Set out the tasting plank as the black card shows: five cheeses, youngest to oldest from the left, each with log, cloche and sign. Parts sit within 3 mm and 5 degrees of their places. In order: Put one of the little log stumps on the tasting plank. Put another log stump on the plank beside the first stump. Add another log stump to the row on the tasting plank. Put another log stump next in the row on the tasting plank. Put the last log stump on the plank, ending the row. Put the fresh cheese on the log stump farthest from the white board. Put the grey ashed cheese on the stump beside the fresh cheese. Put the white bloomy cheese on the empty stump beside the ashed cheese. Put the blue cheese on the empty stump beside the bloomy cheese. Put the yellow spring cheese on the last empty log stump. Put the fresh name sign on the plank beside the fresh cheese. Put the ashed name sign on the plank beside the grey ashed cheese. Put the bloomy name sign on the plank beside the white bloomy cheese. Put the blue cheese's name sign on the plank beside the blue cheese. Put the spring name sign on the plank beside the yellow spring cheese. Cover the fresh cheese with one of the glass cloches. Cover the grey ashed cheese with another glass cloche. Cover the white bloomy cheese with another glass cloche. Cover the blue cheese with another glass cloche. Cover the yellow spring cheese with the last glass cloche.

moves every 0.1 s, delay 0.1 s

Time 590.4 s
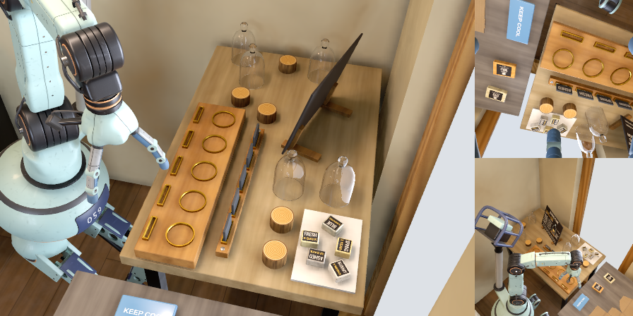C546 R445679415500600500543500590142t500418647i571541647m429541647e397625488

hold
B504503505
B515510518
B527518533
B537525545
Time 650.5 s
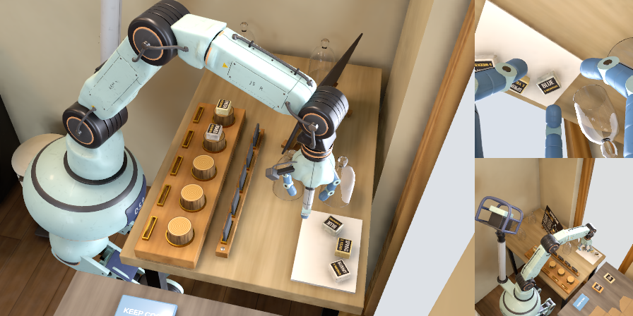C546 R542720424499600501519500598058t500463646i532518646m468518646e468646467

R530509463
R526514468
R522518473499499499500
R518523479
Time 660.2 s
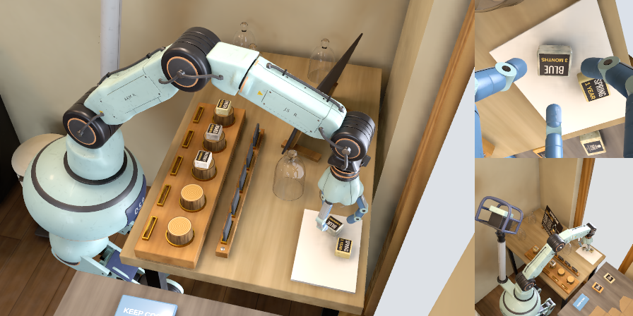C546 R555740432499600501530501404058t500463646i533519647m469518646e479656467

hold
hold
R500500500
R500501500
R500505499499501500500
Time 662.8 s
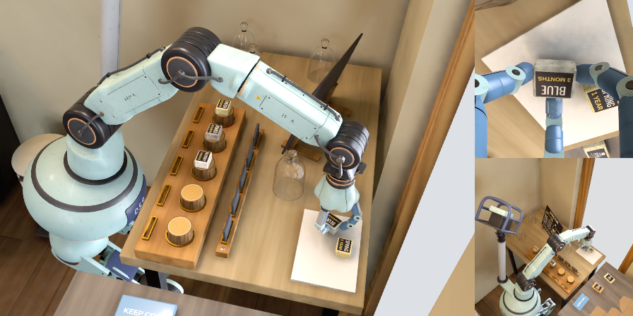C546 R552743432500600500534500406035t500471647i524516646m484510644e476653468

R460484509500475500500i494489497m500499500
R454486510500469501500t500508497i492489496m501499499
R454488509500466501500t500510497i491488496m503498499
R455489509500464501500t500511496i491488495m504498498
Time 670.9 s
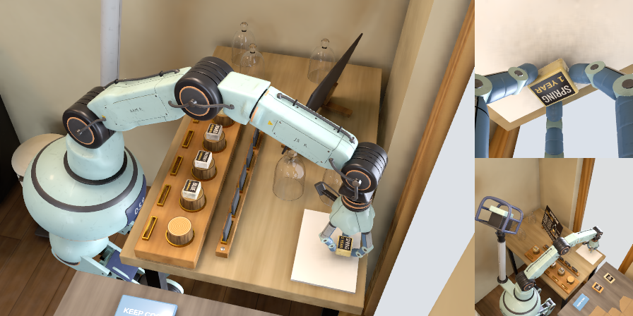C546 R560744418501600499597499522036t500474647i522512646m477514647e483665460

R463481503
R450484503500499501500t500506497m507494497
R441487504
R438489505501499501500t500507497i493497497m508493496
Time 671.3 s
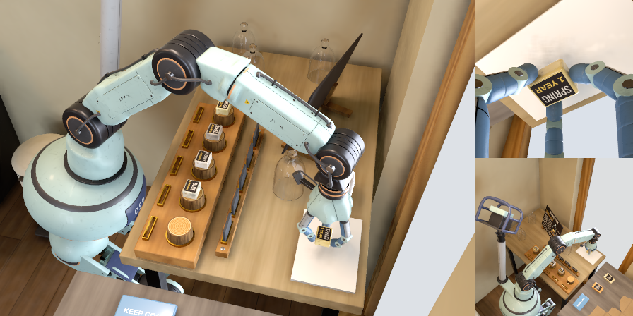C546 R541736420501600499597500523036t500474646i522512646m477514647e468647465

R438491504501499501500t500508497i492496497m509492495
R437491504500498501500m510492495
R437491504
R437491504501499501500
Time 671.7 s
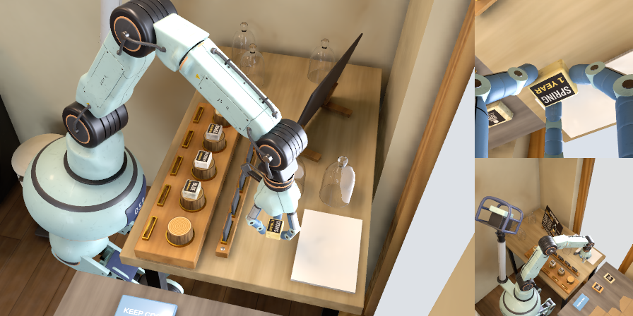C546 R517733421501600499597499525036t500474646i521512646m477513646e454636472

R437491504501499501500
R437490504500498501500
R440491504
R446493504
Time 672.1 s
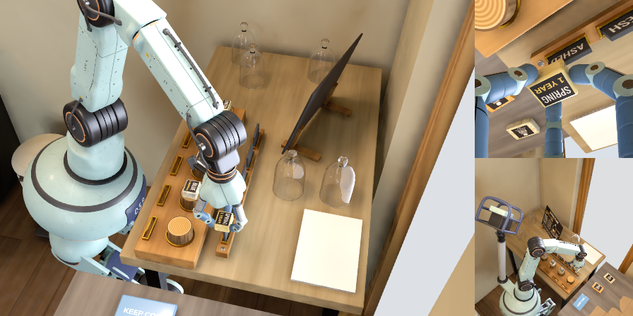C546 R490729423502600500596499527036t500474646i521512645m477513646e437628483

R458498503
R470504501
R482506500
hold
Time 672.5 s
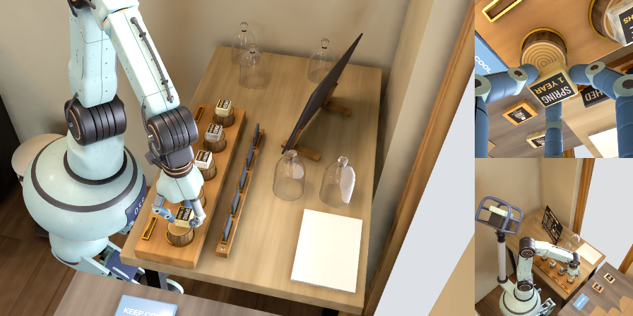C546 R469728425501600500596499527036t500474646i521512645m477513646e429625492

R499500500500499501500t500507497i494496498m508493496
Rt500506498i496498499m506494497
hold
R500502499
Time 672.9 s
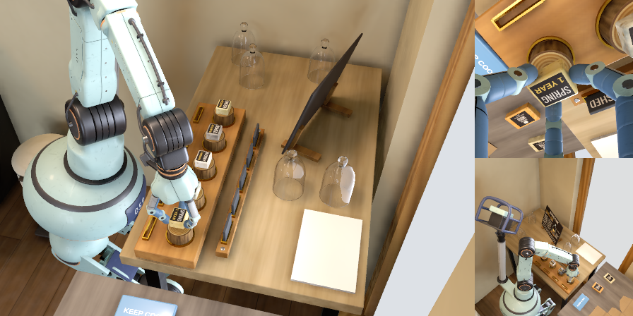C546 R468729425500600500596500528036t500474646i522512646m477513646e429625492

R500505498500501501500
R500506498
R500507499500501500500
R500506500
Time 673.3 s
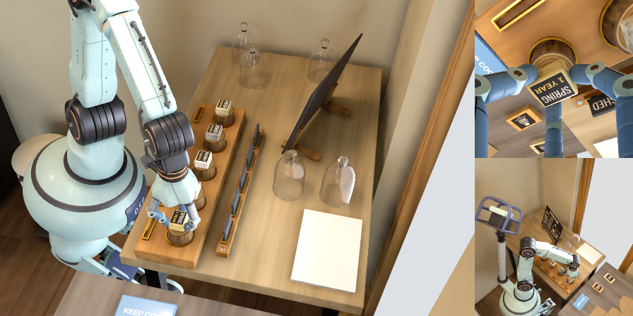C546 R468730424499600500596501528036t500474646i522513646m477513646e430625491

R500505500
R500503500
hold
Rt500507498i495496498m508493497
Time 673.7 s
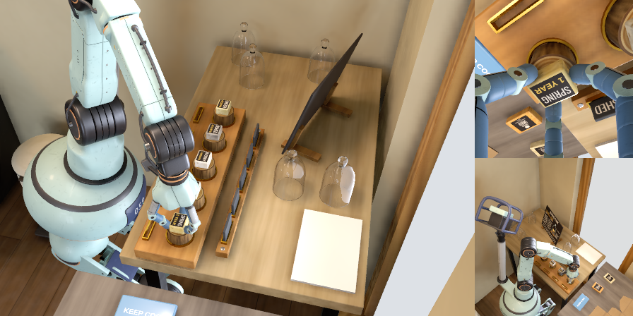C546 R468732424500600500596500527036t500474646i522512646m477513646e431626490

Rt500508497i494495497m509492496
Rt500509497i493495497m510492496
Rt500504499i496498499m505496498
Rt500499500i500501500m500500501
Rt500498500i502502500m498501500
Rt500496500i504502500m496502500
Rt500494500i506503500m495503499
Ri505503501
Rm497502500
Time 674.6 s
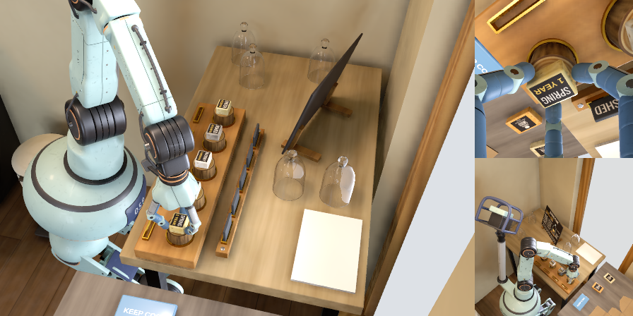C546 R468733424500600500596500527046t500468646i526515646m473516646e431626490

hold
R500496500i501501500
R500488500
R504483503
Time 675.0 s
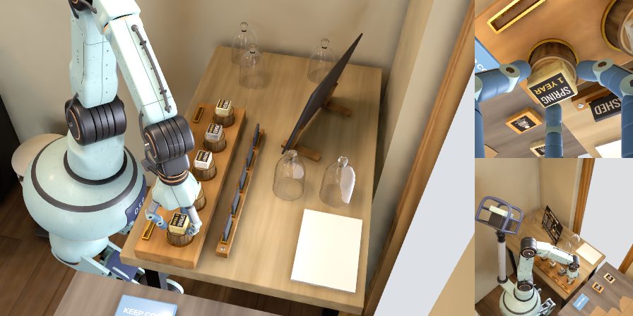C546 R468731425499600500596500527051t500466646i528517647m471517646e430625491

R511481508500502500500
R519485513500506500500
R527492518500511500500
R535500524500516500500
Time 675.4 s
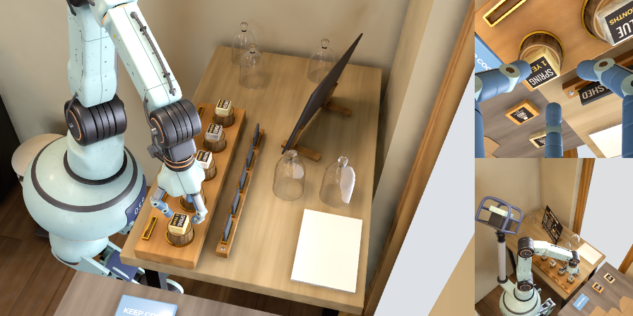C546 R473724428500600500597501523051t500466646i529517646m471517646e428625493

R541506529501521499500
R542510529501523499500
R539512527501521500500
R532512522500516499500
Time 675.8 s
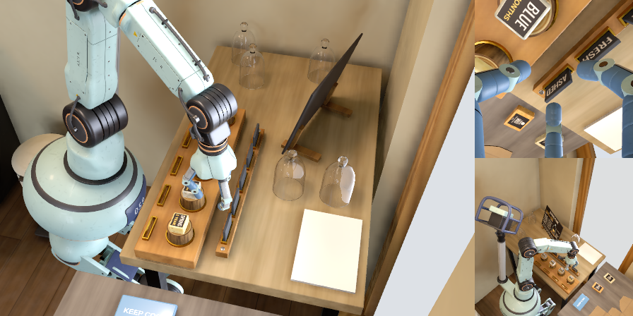C546 R490726439499600500600501493051t500466646i529517646m471517646e430625490

R522514515500510499500
R512512509501506499500
R505505503
hold
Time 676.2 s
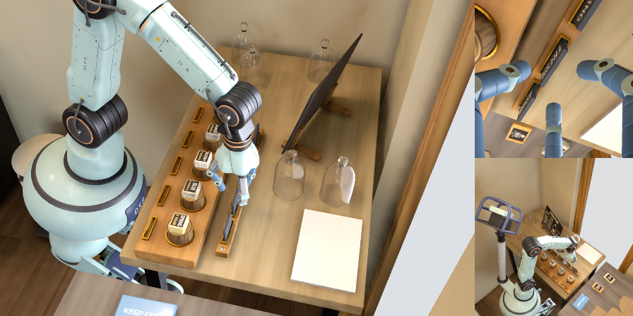C546 R500732447499600500597501476051t500466646i529517646m471517646e436627487

hold
hold
R500507499t500511500i491494500m510495500
R500514499t500502499i496498499m503498499
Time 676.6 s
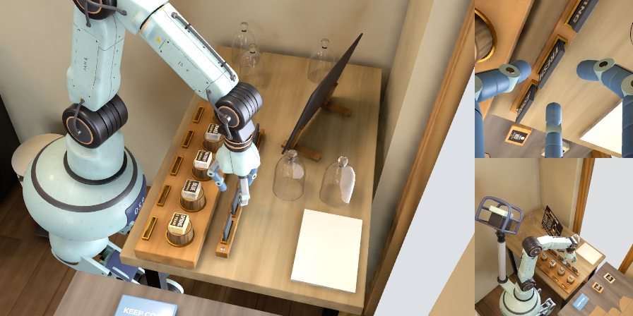C546 R500732447500600500597500476051t500466646i529517646m471517646e436627487

R500517499t500503500i497498500m503499500
R500516500t500504500i496498500m504498500
R500513500t500503501i497498501m503498501
R500509500t500504500i496498500m503498500
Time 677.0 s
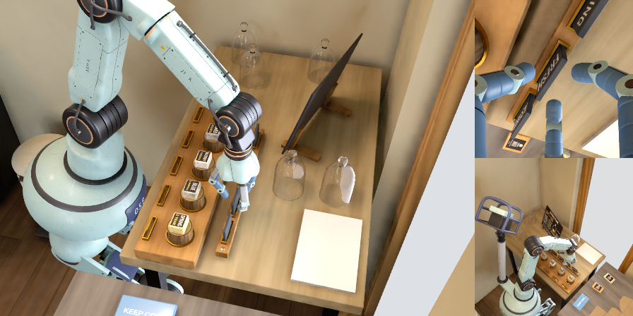C546 R500739446500600500597500476040t500472646i524514646m476514646e439628485

R499505500t500501500
Rt500505499i494496498m506497498
Rt500501499i498498499m502499499
Rt500504499i494496498m505497498
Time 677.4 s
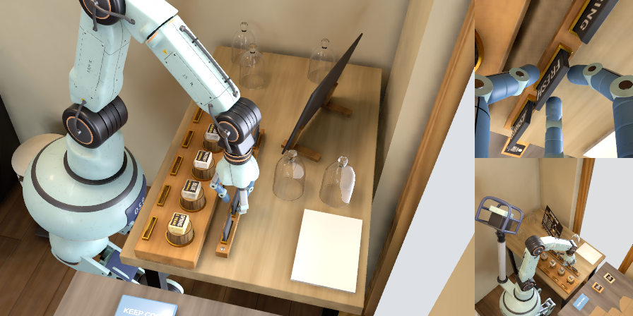C546 R500741446500600500597500476031t500476646i519511646m479512646e440628484

Rt500501500i499500500m500500501
Rt500502501i498499501m501499501
Rt500509501i499499501m507496501
Rt500510501i498499501m508495501
Rt500505500i497498500m504498500
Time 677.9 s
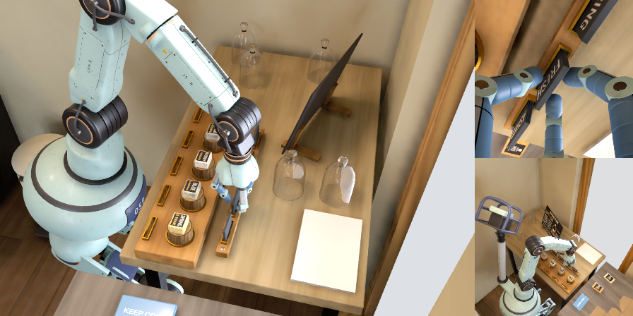C546 R500741446500600500597500476019t500483647i515509646m485509646e440628484

Rt500503500i496498500m503498500
Rt500501500i496498500
Rt500503499i498499499m503498499
Rt500506497i495497497m507496496
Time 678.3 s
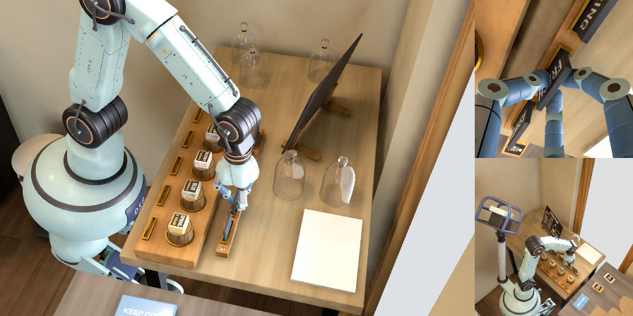C546 R500741446500600500597500476011t500487647i512507647m488507647e440628484

Rt500509496i492495495m510494494
R500499500t500508496i494495496m508494495
R500491500t500508496m505494497
R500482501m503494497
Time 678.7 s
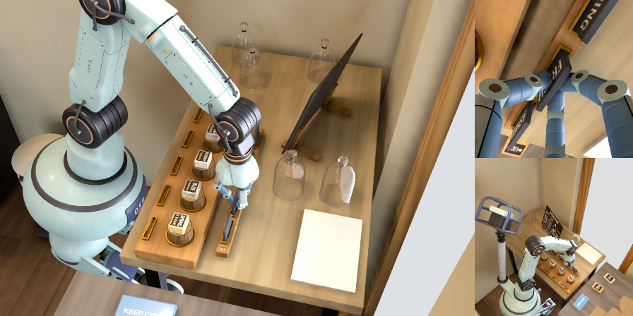C546 R500741446500600500597500476005t500488646i508506644m494506644e440628484

R499473504
R497468508t500509495
R495467514t500508496i495496497m505495496
R493471522499499500500
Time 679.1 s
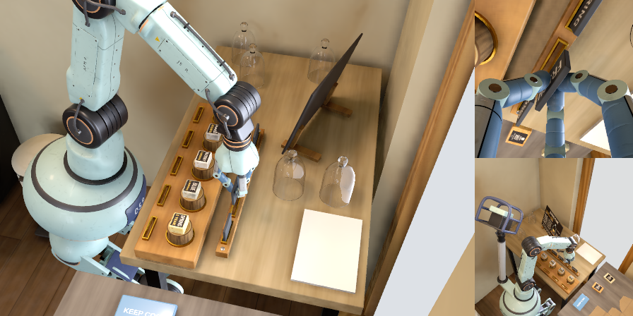C546 R500730448500600500597500476004t500488646i508506644m494506644e434626488

R491478529
R488483536499500501500
R485489544
R483493551499500501500
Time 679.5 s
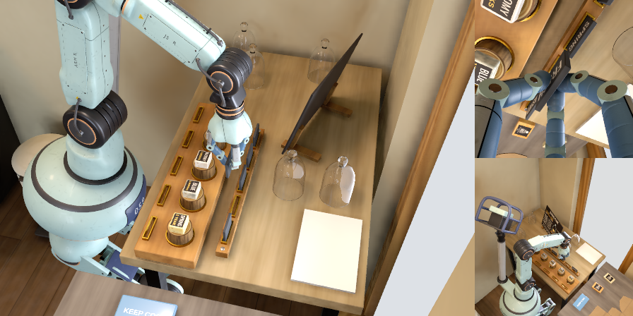C546 R495719463500600498597499476004t500488646i507506644m494506644e417624494

R482497555499500501500
R481500558499500501500
R480500560499500501500
R481500560499500501500
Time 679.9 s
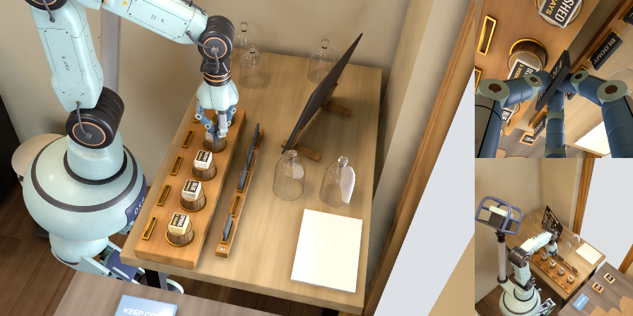C546 R488718484499600495597499476004t500488646i507506644m494506644e407624490

R482503557499500501500
R483506554499500501500
R485509547500500501500
R487513540500500501500
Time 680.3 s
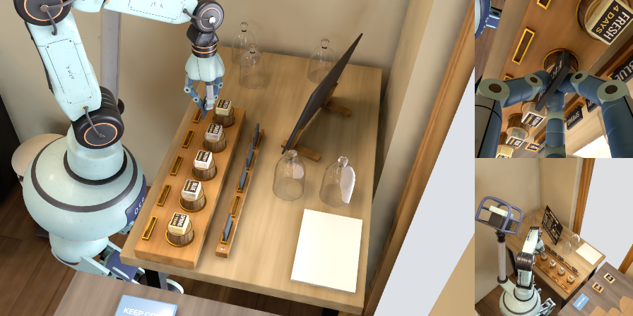C546 R480719510499600491597499476004t500488646i507506644m494506644e408625479

R490519531
R493523524501500501500
R495525515
R497524508500500501500
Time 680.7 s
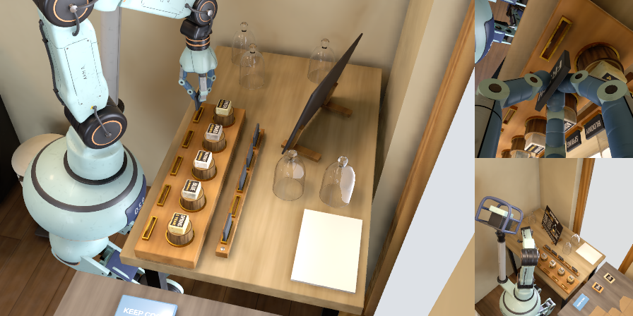C546 R475727525498599490597499477004t500488646i507506644m494506644e419625480

R499514503
R500504501
hold
hold
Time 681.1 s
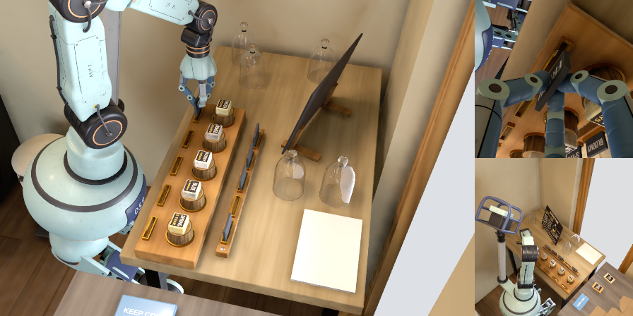C546 R475733526498599489597500476004t500488646i507506644m494506644e422625482

R500503500502500502500
R500506500503500504500
R500507500502500503500
R500506500
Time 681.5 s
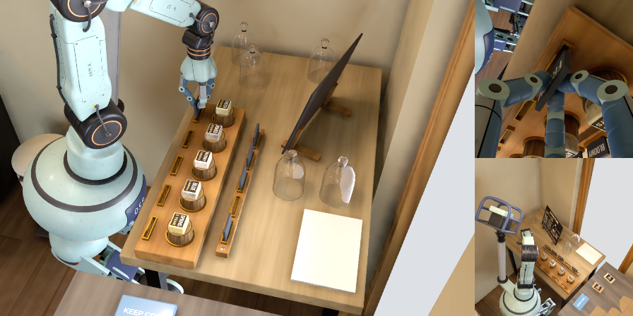C546 R475734526494600492597504477004t500488646i507506644m494506644e423625483

R500504501
R501502502501500500500
R500503500504500500500
R499504498507500499500
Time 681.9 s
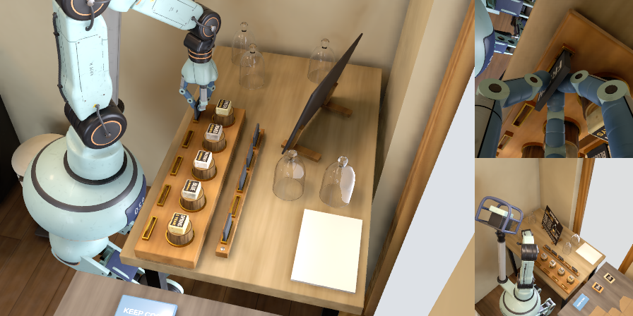C546 R475736527494600493597504477004t500488646i507506644m494506644e424625484

R499504497507500498500
R500504497505500498500
R500503498
hold
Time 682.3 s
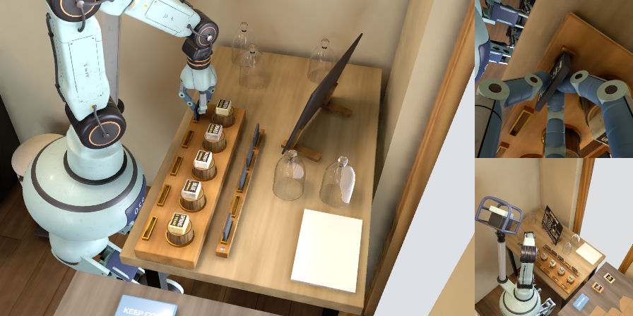C546 R475738526496600502597505477004t500488646i507506644m494506644e420625483

hold
Rt500506497i497497498m503496498
R500500500t500499498i503500500m497499500
R500499500t500492500i510504502m489504502
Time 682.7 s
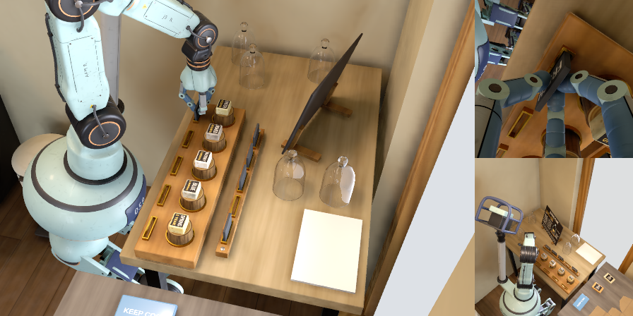C546 R475738526496600502597504477005t500488646i508506644m494506644e420625482

R500497500t500490501i512505503m487505503
R500490499t500491501i510505503m487505503
R501483496m494503501
R503479486t500499500i502501500
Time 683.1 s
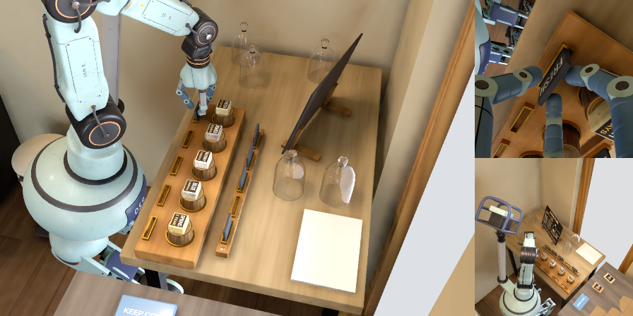C546 R475734525496600502597504477029t500477647i519511647m480511647e417625481

R506479474
R509482460
R512485449
R513490443499500499500
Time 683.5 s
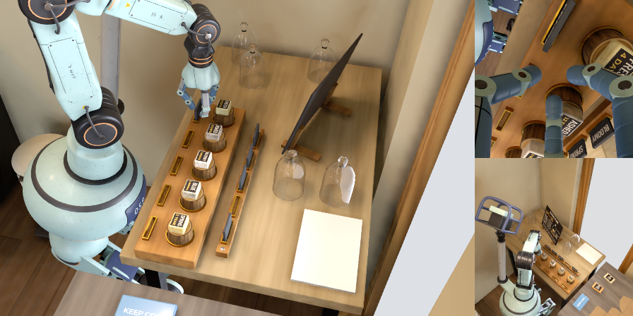C546 R478726511496600503597505477029t500478647i520511646m480511646e409625481

R513494439
R512496438498501499500
R511498437
R510501437498500499500
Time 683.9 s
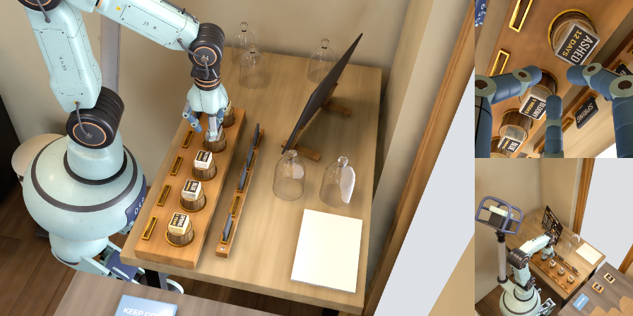C546 R483723485497600503597503476029t500478647i520512646m480511646e405624491

R510503437
R509504436498500499500
R509505437
R508506437497500499500
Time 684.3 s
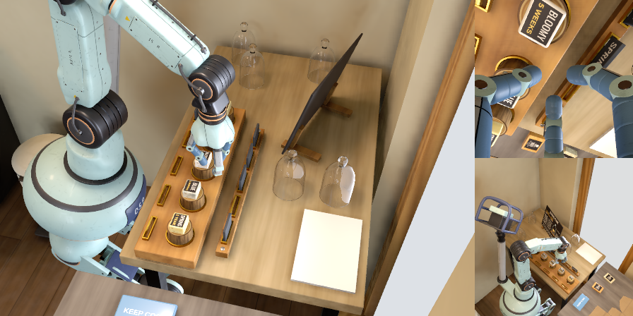C546 R487724454498600503597502476029t500478647i520511646m480511646e422624495

R509506436
R509506437
R508506438
R507505442498500499500
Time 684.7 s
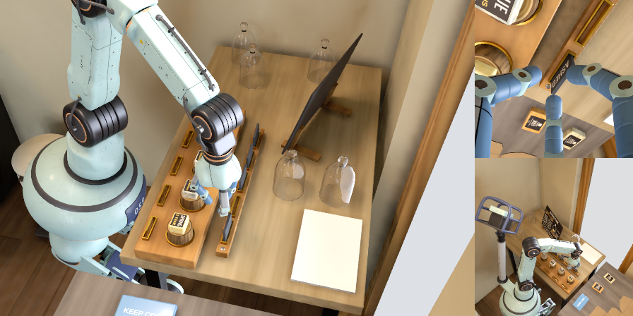C546 R491727426499600502597501476029t500478647i520511646m480511646e437628483

R507505448
R505504460
R504504472
R502502484
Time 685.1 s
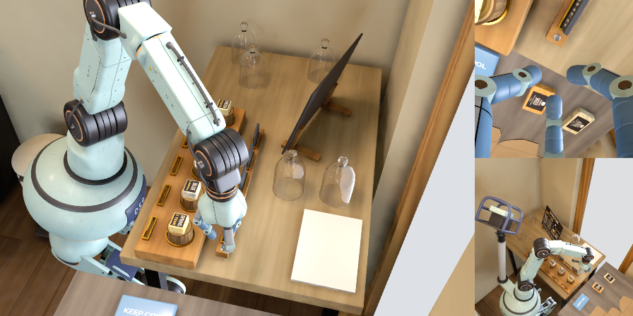C546 R493728408500600501597500476029t500478647i520511646m480511646e445632472

hold
hold
hold
hold
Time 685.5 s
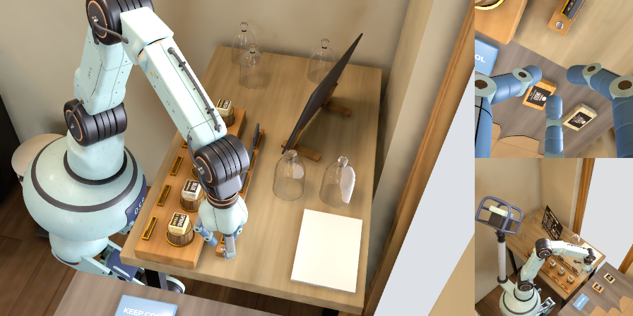C546 R493728407500600500597500476029t500478647i520511646m480511646e445632471

B500503500
B499508500
B498514500
B497519500
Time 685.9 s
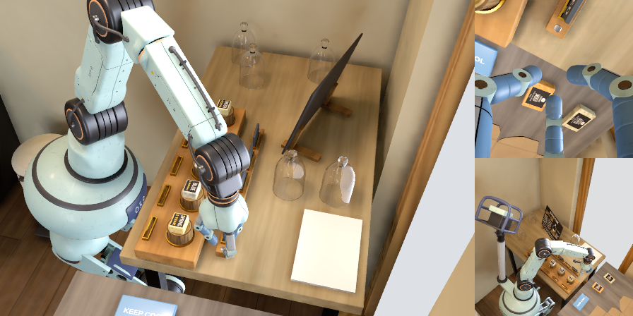C546 R493728410500600500597500476029t500478647i520511646m480511646e445632475

R500500501 B496523500
B496527500
B495531500
B495534500
